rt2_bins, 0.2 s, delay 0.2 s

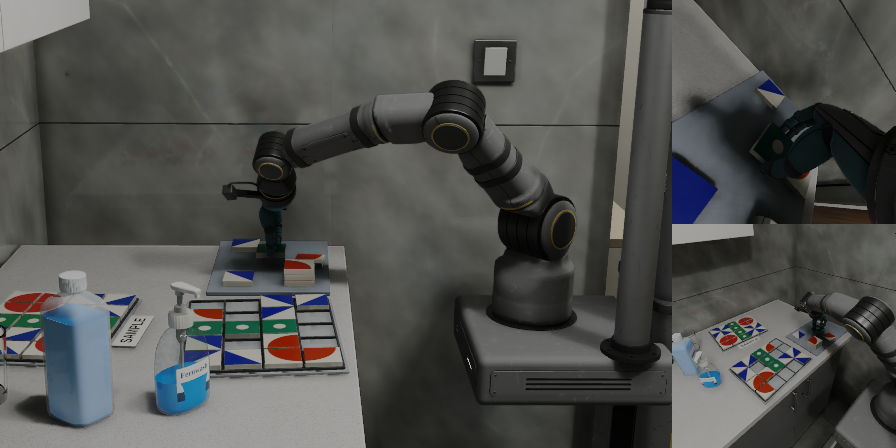R 499 -139 953, 0 0 -100, -1 -100 0, 46, tips 13 9 105, 18 68 105, 3 69 105. Base. Camera 416 1590 1490, -2 -96 -27, -100 2 1

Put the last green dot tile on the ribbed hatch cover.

0 118 164 133 128 128 130 155 128 128 128 128 128 128 128 128 128 128 128 128
